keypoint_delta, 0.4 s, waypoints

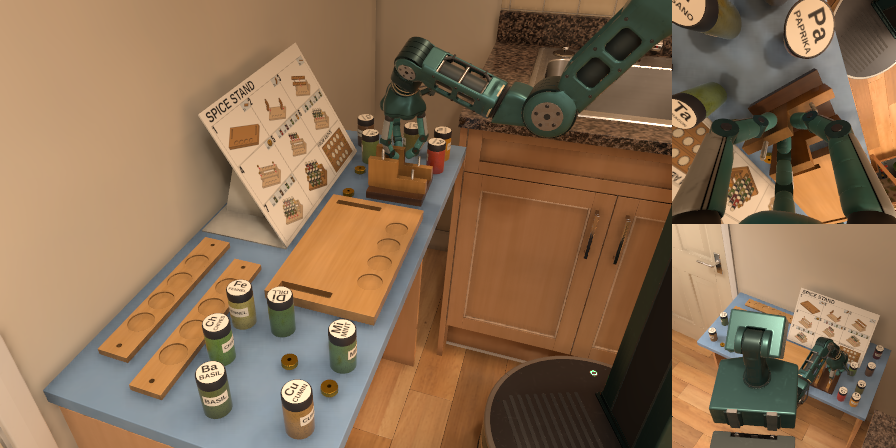R 128 602 1139, 0 100 0, 18 0 -98, 19, tips 0 -19 152, 15 9 153, -15 9 153. Base. Camera 680, -2 57 82, 100 3 0

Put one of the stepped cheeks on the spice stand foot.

R500497500503500481497500518t500506498i491495496m509495496
